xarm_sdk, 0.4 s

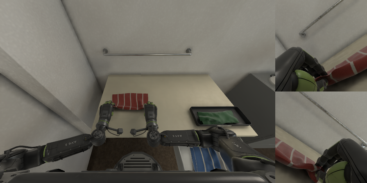R 436 -59 810, 72 3 -69, 69 -1 72, 0, tips 14 43 122, 22 55 125, 4 56 125, -13 57 121, -29 56 110. L 440 168 812, 72 -4 -69, -69 1 -72, 0, tips 15 -41 122, 20 -56 126, 4 -56 125, -12 -58 121, -29 -55 110. Base. Head 0 49. Camera 99 1 1359, 66 0 -75, 0 -100 0
right.set_servo_cartesian([435.9, -58.6, 810.4, 133.9, -1.8, 90.8])
right.set_gripper_position(0)
right.move_thumb(14.0, 42.8, 122.1)
right.move_index(21.9, 54.6, 125.2)
right.move_middle(3.7, 56.0, 124.6)
right.move_ring(-12.5, 56.9, 120.7)
right.move_little(-28.7, 55.6, 109.7)
left.set_servo_cartesian([440.4, 168.0, 812.2, -133.8, -1.1, -92.2])
left.set_gripper_position(0)
left.move_thumb(15.3, -41.4, 122.4)
left.move_index(20.4, -56.2, 125.6)
left.move_middle(4.4, -56.2, 124.6)
left.move_ring(-12.2, -58.3, 120.8)
left.move_little(-28.5, -55.0, 109.9)
base.move(0.0, 0.0, 0.0)
head.move(-0.1, 48.7)

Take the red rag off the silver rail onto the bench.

right.set_servo_cartesian([435.7, -58.5, 810.3, 133.9, -1.8, 90.8])
right.set_gripper_position(272)
right.move_thumb(15.2, 24.1, 124.1)
right.move_index(21.0, 69.8, 125.2)
right.move_middle(3.8, 68.8, 125.1)
right.move_ring(-12.5, 68.9, 121.8)
right.move_little(-27.6, 70.7, 109.0)
left.set_servo_cartesian([440.2, 168.0, 812.1, -133.8, -1.2, -92.2])
left.set_gripper_position(267)
left.move_thumb(15.3, -24.6, 123.9)
left.move_index(21.0, -68.8, 125.4)
left.move_middle(4.4, -68.9, 125.2)
left.move_ring(-12.4, -69.2, 121.9)
left.move_little(-27.8, -71.4, 109.2)
base.move(-0.1, 0.0, 0.0)
